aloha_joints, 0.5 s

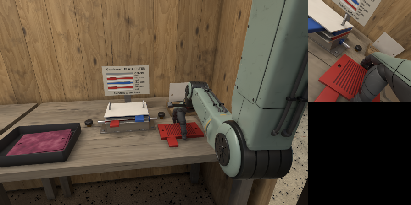R joints 68 -3 99 4 -59 -6, 290 -433 839, 1 0 -100, 46 -89 1, 115, tips 19 -18 145, 28 130 146, 5 131 147, -16 131 143. Torso joints 763. Base. Camera 158 280 1261, 32 -87 -37, -94 -35 0
[1.183, -0.057, 1.733, 0.064, -1.027, -0.100, 1.00, 0.019, -0.018, 0.145, 0.028, 0.130, 0.146, 0.005, 0.131, 0.147, -0.016, 0.131, 0.143, 0.763, 0.000, 0.000, 0.000]

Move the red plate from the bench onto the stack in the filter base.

[1.183, -0.060, 1.724, 0.065, -1.006, -0.102, 1.00, 0.019, -0.014, 0.147, 0.028, 0.128, 0.148, 0.005, 0.128, 0.149, -0.016, 0.128, 0.145, 0.763, 0.000, 0.000, 0.000]
